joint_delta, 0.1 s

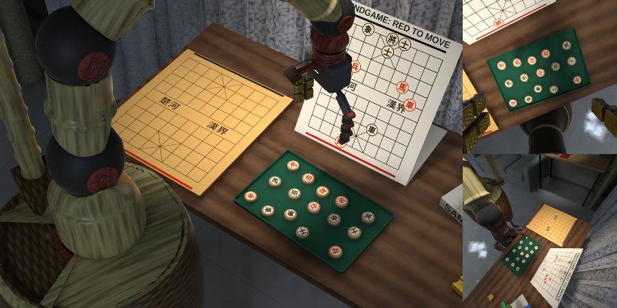R joints -3 7 36 97 0 39 3, 539 23 298, 0 0 -100, 0 -100 0, 132. Torso joints 363. Base. Camera -164 -853 1449, 32 58 -75, 86 -51 -3

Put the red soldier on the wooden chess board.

R505504504500500493495460
